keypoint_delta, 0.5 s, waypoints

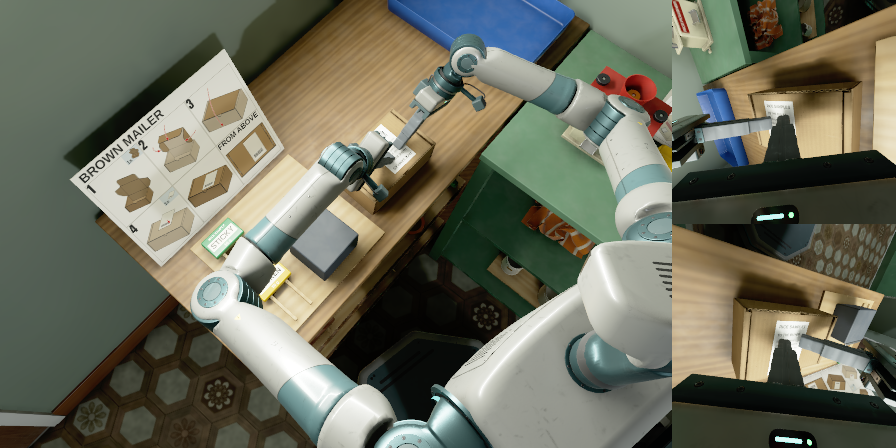R 163 1124 641, -46 83 -32, -53 -54 -65, 0. L 133 1124 600, 45 76 47, -53 65 -55, 0. Base. Camera 2069, 1 93 36, 100 -1 0

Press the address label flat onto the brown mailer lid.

R484506515502502504497497498 L483507516498503497503497502 B500500500
